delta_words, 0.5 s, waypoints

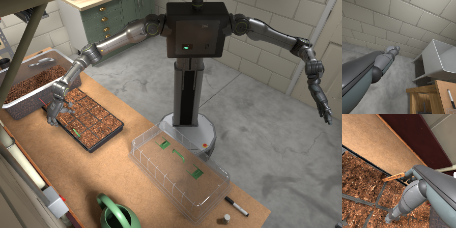R -671 1147 1044, 10 93 35, -75 30 -59, 114, tips 18 -13 147, 25 119 150, 4 124 149, -15 126 145, -33 123 122. L 738 935 889, -53 67 -53, -84 -35 41, 33, tips 67 -124 89, 31 -166 121, 5 -182 121, -21 -172 116, -48 -146 102. Camera 2075, 1 73 69, 100 -1 0

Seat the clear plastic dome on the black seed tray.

R right 69 down 2 away 36 cw 2t500500501i501506498m500500500l500500500 L right 0 tipaway 0 open 1t500500500i501497496m500500499r500500500
